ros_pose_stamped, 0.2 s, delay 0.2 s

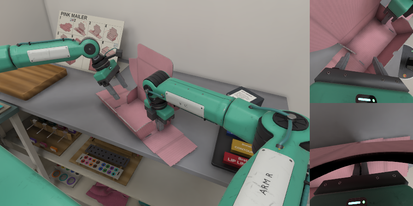R 607 30 873, 14 -4 -99, -30 -95 0, 2. L 638 243 941, 19 -47 -86, -96 -26 -7, 73. Base. Camera 99 -220 1423, 69 38 -61, 51 -86 4
right_pose: {position: {x: 0.6066, y: 0.0297, z: 0.8728}, orientation: {x: 0.986, y: -0.153, z: 0.071, w: 0.012}}
right_gripper: {position: 0.0021}
left_pose: {position: {x: 0.6379, y: 0.2434, z: 0.9410}, orientation: {x: 0.759, y: -0.595, z: 0.229, w: 0.131}}
left_gripper: {position: 0.0725}
base: {forward: 0.0000, left: 0.0000, turn_left: 0.000}

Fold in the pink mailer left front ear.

right_pose: {position: {x: 0.6063, y: 0.0291, z: 0.8639}, orientation: {x: 0.986, y: -0.149, z: 0.068, w: 0.013}}
right_gripper: {position: 0.0000}
left_pose: {position: {x: 0.5838, y: 0.3217, z: 0.9602}, orientation: {x: 0.650, y: -0.726, z: 0.163, w: 0.154}}
base: {forward: 0.0000, left: 0.0001, turn_left: 0.000}
